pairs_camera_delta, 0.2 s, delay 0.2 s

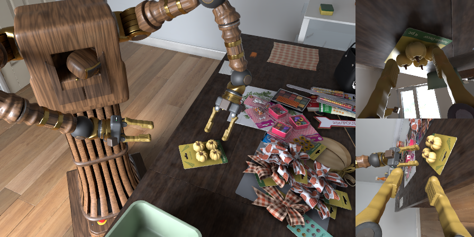R -99 43 974, 97 7 24, -20 77 61, 40. L 141 49 1058, -39 91 12, 80 40 -46, 56. Camera 787, -1 -76 -65

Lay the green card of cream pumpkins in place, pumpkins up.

R: position x=+0 y=+0 z=+0 | L: position x=+20 y=-75 z=-29 rotation rx=+0.0 ry=-0.1 rz=+0.0 grip=+14
